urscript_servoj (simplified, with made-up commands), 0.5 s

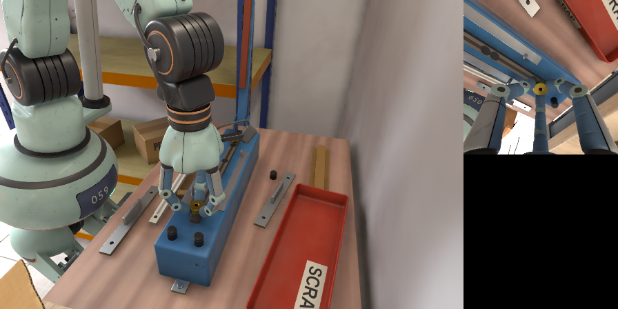R joints 20 11 112 5 47 58, 388 -141 106, 0 0 -100, 16 -99 0, 20, tips 0 -18 147, 15 9 147, -16 9 147. Torso joints 208. Base. Camera 570 -490 453, -28 79 -54, 94 33 1
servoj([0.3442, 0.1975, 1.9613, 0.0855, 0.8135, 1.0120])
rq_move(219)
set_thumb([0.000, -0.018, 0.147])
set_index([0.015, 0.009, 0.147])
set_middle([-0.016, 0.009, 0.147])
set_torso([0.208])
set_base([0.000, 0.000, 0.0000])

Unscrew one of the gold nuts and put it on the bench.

servoj([0.3451, 0.1976, 1.9584, 0.0865, 0.8187, -0.0349])
rq_move(247)
set_thumb([0.000, -0.003, 0.139])
set_index([-0.002, -0.002, 0.135])
set_middle([0.006, -0.003, 0.135])
